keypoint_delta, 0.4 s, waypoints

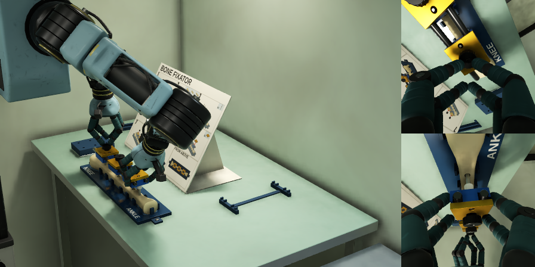R -171 706 1465, -36 80 47, -85 -7 -52, 49, tips 18 -30 131, 19 35 131, -19 29 131, -19 -29 131. L -276 676 1649, 2 100 6, -100 1 8, 9, tips 21 12 128, 19 -13 129, -19 -7 128, -19 7 128. Base. Camera 795, 0 37 93, 100 0 0

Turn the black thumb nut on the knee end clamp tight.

R501500502487500492512502507t500501500i499494499m499500500r500501500 L500499501458499508536500500t497516504i500478503m500480503r500520503 B500500500
